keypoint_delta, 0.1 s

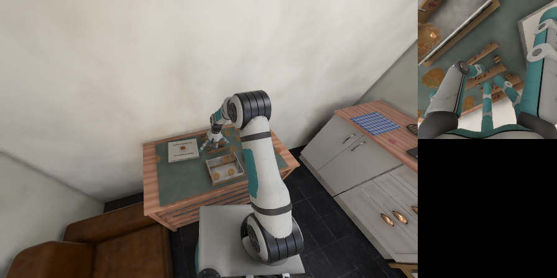R 32 797 617, -7 99 8, -32 -10 94, 28, tips 0 -22 147, 111 -36 131, 13 18 146, -13 18 147, -108 -35 133. Base. Camera 899, 0 77 64, 100 0 0

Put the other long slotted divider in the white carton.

R486500550504501495500500503t500500500i501500499m500500501r500500500l495498495 B500500500
